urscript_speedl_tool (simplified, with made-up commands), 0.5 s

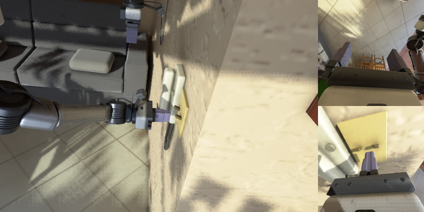R 89 517 623, 100 0 3, 3 0 -100, 0. L -60 340 879, 0 100 0, 3 0 -100, 94. Camera 1773, 7 61 79, 99 -12 0

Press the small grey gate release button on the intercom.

right: speedl(in_tool([0.052, -0.145, -0.008, 0.00, 0.00, 0.00]), a=5)
right: rq_move(255)
left: speedl(in_tool([0.000, -0.001, 0.000, 0.00, 0.00, 0.00]), a=5)
left: rq_move(0)
